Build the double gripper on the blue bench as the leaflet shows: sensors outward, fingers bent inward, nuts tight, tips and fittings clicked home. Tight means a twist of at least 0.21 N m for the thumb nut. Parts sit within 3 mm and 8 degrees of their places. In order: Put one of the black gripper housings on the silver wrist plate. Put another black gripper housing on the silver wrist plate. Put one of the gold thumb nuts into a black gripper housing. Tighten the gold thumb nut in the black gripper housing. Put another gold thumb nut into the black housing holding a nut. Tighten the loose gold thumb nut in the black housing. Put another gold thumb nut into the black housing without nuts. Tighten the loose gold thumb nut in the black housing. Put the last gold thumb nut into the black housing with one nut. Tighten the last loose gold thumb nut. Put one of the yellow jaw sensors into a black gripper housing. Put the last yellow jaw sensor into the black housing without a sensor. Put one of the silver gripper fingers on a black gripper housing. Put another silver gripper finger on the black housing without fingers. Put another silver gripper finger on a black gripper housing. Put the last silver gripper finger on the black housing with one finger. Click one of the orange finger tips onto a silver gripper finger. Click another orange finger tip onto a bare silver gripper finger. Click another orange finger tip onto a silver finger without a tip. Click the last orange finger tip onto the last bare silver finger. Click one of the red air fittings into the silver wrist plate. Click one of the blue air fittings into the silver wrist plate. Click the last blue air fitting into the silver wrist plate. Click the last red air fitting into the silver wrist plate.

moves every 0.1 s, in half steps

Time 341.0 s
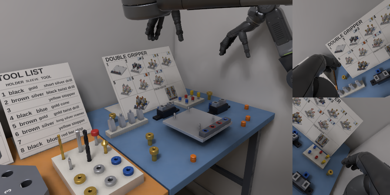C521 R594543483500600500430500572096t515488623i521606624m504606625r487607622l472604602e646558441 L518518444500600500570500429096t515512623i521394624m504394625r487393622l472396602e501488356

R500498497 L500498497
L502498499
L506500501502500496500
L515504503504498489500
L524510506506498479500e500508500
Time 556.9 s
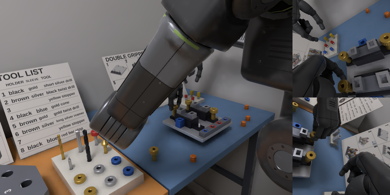C521 R548569479500600500403500477021t515522624i515573625m506544574r490540566l478539560e630533441 L525583441499600501449501414010t507471625i522438626m507455569r490458562l479460556e484550349

Lt504476495i499521493
Lt506477496i496520493
Lt497497500i503502500
Lt496500500i505499500
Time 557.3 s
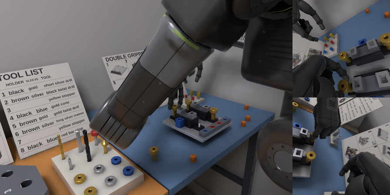C521 R548569479500600500403500477021t515522624i515573625m506544574r490540566l478539560e630533441 L525583441499600501449501414004t501467625i528441626m507455569r490458562l479460556e484550349

Lt496501500i505498500
L500500500t500504500i500495500
Lt508507500i493492500
Lt515508500i486492500
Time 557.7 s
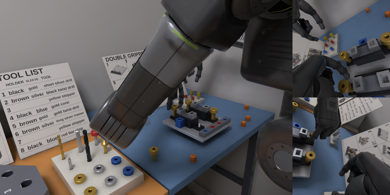C521 R548569479500600500403500477021t515522624i515573625m506544574r490540566l478539560e630533441 L524583441499600501449501414010t501471625i529436626m507455569r490458562l479460556e484550349

Lt516506500i485495500
Lt511499499i491502499
Lt505489497i498512497
Lt502481495i502519495
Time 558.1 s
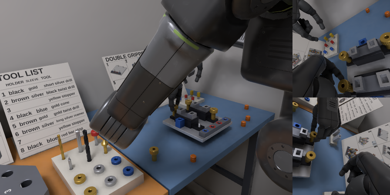C521 R548569479500600500403500477021t515522624i515573625m506544574r490540566l478539560e630533441 L524583441499600501449501414014t516474624i516435625m507455569r490458562l479460556e484550349

Lt497480495i503520494
hold
Lt497480495
Lt498479494i503519493
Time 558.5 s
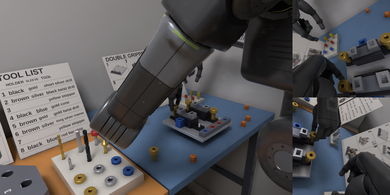C521 R548569479500600500403500477021t515522624i515573625m506544574r490540566l478539560e630533441 L525583441499600501449501414012t512473624i516437625m507455569r490458562l479460556e484550349

L499498498t499478494i504519493
Lt500477495
Lt501476495i503520493
Lt503476496i501520494
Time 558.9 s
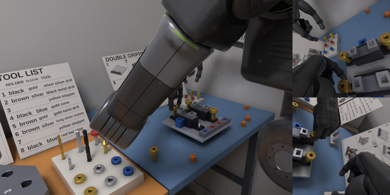C521 R548569479500600500403500477021t515522624i515573625m506544574r490540566l478539560e630533441 L524583441499600501449501414009t506471625i523438625m507455569r490458562l479460556e484550349

Lt504476496i498520494
Lt497496500i503503500
Lt496499500i504500500
Lt495501500i505498500
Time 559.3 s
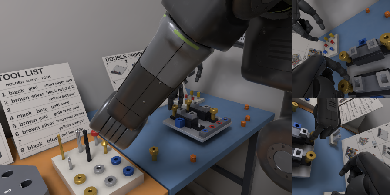C521 R548569479500600500403500477021t515522624i515573625m506544574r490540566l478539560e630533441 L524583441499600501449501414004t501467625i530441626m507455569r490458562l479460556e484550349

Lt498503500i502497500
Lt504506500i495493500
Lt512508500i488492500
Lt516508500i484493500
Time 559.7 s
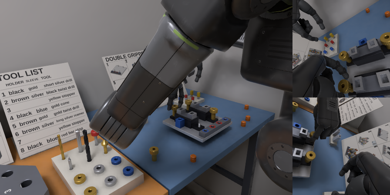C521 R548569479500600500403500477021t515522624i515573625m506544574r490540566l478539560e630533441 L524583441499600501449501414013t503472625i526434626m507455569r490458562l479460556e484550349

Lt513503499i488498499
Lt507493498i495508498
Lt503483496i501517496
Lt502479495i503520495
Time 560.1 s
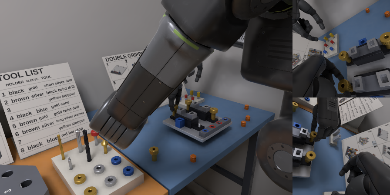C521 R548569479500600500403500477021t515522624i515573625m506544574r490540566l478539560e630533441 L524583441499600501449501414013t515474624i515435625m507455569r490458562l479460556e484550349

Lt497480495i503519495
Li504519494
Lt497479494i504520493
Lt498478494i504520493
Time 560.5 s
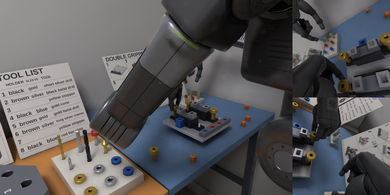C521 R548569479500600500403500477021t515522624i515573625m506544574r490540566l478539560e630533441 L524583441499600501449501414012t512473625i517436626m507455569r490458562l479460556e484550349

Lt500477495i503520493
Lt501476495
Lt503476495i501521493
Lt504476495
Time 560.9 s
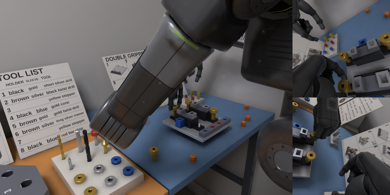C521 R548569479500600500403500477021t515522624i515573625m506544574r490540566l478539560e630533441 L525583441499600501449501414009t506471625i523438626m507455569r490458562l479460556e484550349

Lt506477496i497520493
Lt497498500i502501500
Lt496501500i504497500
Lt497502500i503496500
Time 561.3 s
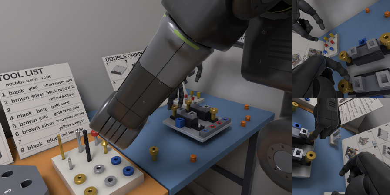C521 R548569479500600500403500477021t515522624i515573625m506544574r490540566l478539560e630533441 L524583441499600501449501414004t499467624i531441625m507455569r490458562l479460556e484550349

Lt502505500i499494500
Lt510508500i491492500
Lt515508500i485492500
Lt515506500i486495500
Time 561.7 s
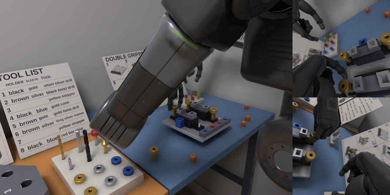C521 R548569479500600500403500477021t515522624i515573625m506544574r490540566l478539560e630533441 L524583441499600501449501414015t507474625i523432625m507455569r490458562l479460556e484550349

Lt509497499i492504499
Lt504487497i499514497
Lt501479495i502520495
Lt497480495i503519495
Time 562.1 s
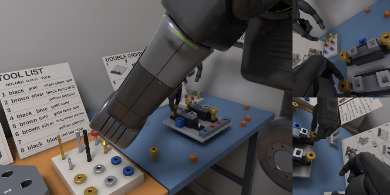C521 R548569479500600500403500477021t515522624i515573625m506544574r490540566l478539560e630533441 L524583441499600501449501414013t516473624i515436625m507455569r490458562l479460556e484550349

Li503519494
Lt497480495
Lt498479494i504520493
Lt499478494
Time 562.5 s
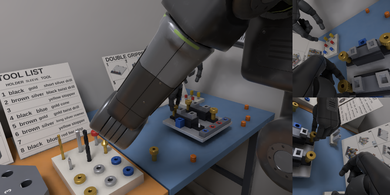C521 R548569479500600500403500477021t515522624i515573625m506544574r490540566l478539560e630533441 L525583441499600501449501414012t511473625i517436625m507455569r490458562l479460556e484550349

Lt500477494i504520493
Lt501476495i501520493
Lt503476496i500520493
Lt505476496i497520493
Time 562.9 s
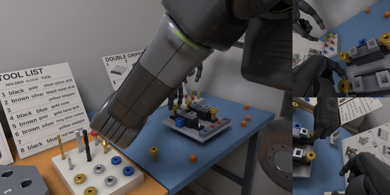C521 R548569479500600500403500477021t515522624i515573625m506544574r490540566l478539560e630533441 L524583441499600501449501414007t504470625i526440625m507455569r490458562l479460556e484550349

Lt496496500i504503500
L500500500t496499500i504499501
Lt495501500i504497500
Lt499503500i500496500
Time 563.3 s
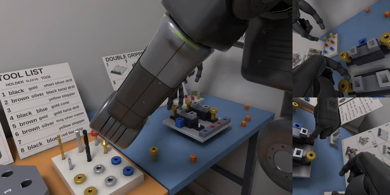C521 R548569479500600500403500477021t515522624i515573625m506544574r490540566l478539560e630533441 L524583441499600501449501414005t498468625i532441626m507455569r490458562l479460556e484550349

Lt506507500i494493500
Lt514508500i487492500
Lt516507500i485494500
Lt512501499i490500499
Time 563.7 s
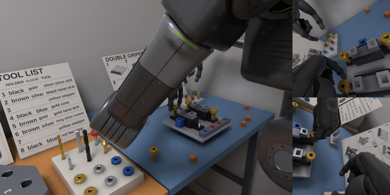C521 R548569479500600500403500477021t515522624i515573625m506544574r490540566l478539560e630533441 L524583441499600501449501414017t511476625i520432626m507455569r490458562l479460556e484550349

Lt506491498i497509498
Lt502482496i501518496
Lt501479495i502520495
Lt497480494i503519494
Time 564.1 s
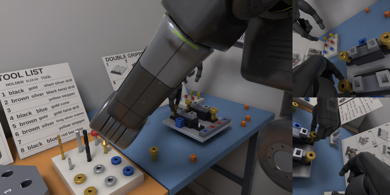C521 R548569479500600500403500477021t515522624i515573625m506544574r490540566l478539560e630533441 L524583441499600501449501414012t516473625i515436625m507455569r490458562l479460556e484550349

Li504519493
Lt497479494i504520493
Lt498478494i503520493
Lt499477495i503520493
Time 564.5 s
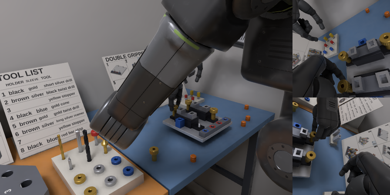C521 R548569479500600500403500477021t515522624i515573625m506544574r490540566l478539560e630533441 L525583441499600501449501414012t510473624i518437625m507455569r490458562l479460556e484550349

Lt501476495i503520493
Lt503475495i502520493
Li499520493
Lt506477496i495519493
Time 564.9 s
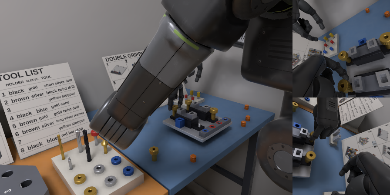C521 R548569479500600500403500477021t515522624i515573625m506544574r490540566l478539560e630533441 L524583441499600501449501414006t504469625i527441625m507455569r490458562l479460556e484550349

Lt496498500i502500500
Lt495501500i504497500
Lt497502500i504497500
Lt503506500i498494500
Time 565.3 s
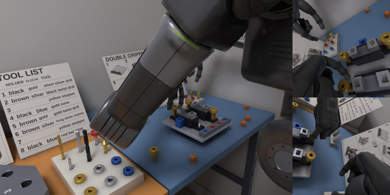C521 R548569479500600500403500477021t515522624i515573625m506544574r490540566l478539560e630533441 L524583441499600501449501414005t498468625i532440625m507455569r490458562l479460556e484550349

Lt511508500i490492500
Lt516508500i485493500
Lt514504499i487497500
Lt508495499i494505499
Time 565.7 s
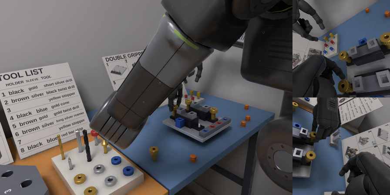C521 R548569479500600500403500477021t515522624i515573625m506544574r490540566l478539560e630533441 L524583441499600501449501414018t514476625i517431625m507455569r490458562l479460556e484550349

Lt503485497i500515497
Lt501479495i502520495
Lt497480495i503519495
Li503519494
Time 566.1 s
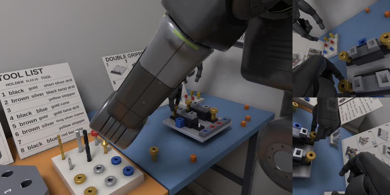C521 R548569479500600500403500477021t515522624i515573625m506544574r490540566l478539560e630533441 L524583441499600501449501414012t515473624i515436625m507455569r490458562l479460556e484550349

Lt498480494i504519493
Lt498478494i503520493
Lt499477494i504520493
Lt500476495
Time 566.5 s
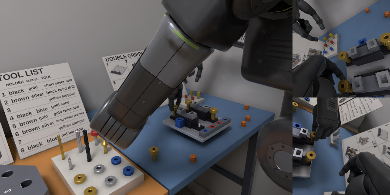C521 R548569479500600500403500477021t515522624i515573625m506544574r490540566l478539560e630533441 L525583441499600501449501414011t509472625i520437625m507455569r490458562l479460556e484550349

Lt501476495i501520493
Lt504476496i498520493
Lt506476496i497520493
Lt496496500i504502500
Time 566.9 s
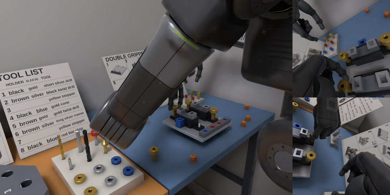C521 R548569479500600500403500477021t515522624i515573625m506544574r490540566l478539560e630533441 L525583441499600501449501414005t502468625i527442625m507455569r490458562l479460556e484550349

Lt496499499i505499500
Lt496501499i504497500
Lt500504500i499495500
Lt507508500i492492500
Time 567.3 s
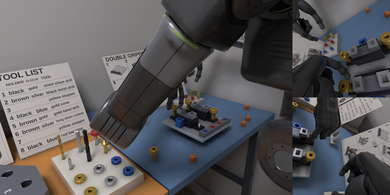C521 R548569479500600500403500477021t515522624i515573625m506544574r490540566l478539560e630533441 L524583441499600501449501414006t498469624i532439625m507455569r490458562l479460556e484550349

Lt515509500i486492500
Lt516506500i486494500
Lt511499499i491501499
Lt505489498i498512498
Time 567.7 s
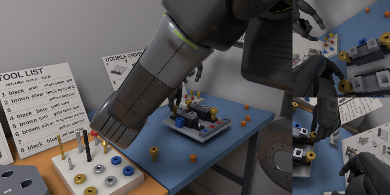C521 R548569479500600500403500477021t515522624i515573625m506544574r490540566l478539560e630533441 L524583441499600501449501414017t515476625i516431625m507455569r490458562l479460556e484550349

Lt502481496i502520496
Lt497480495i503520495
Li503519494
Lt497480494i503519493
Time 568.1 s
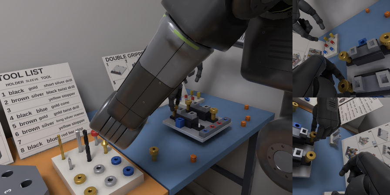C521 R548569479500600500403500477021t515522624i515573625m506544574r490540566l478539560e630533441 L525583441499600501449501414012t514473624i516436626m507455569r490458562l479460556e484550349

Lt498479495i503519493
Lt499478495i504520493
Lt500476495
Lt501476495i502520493
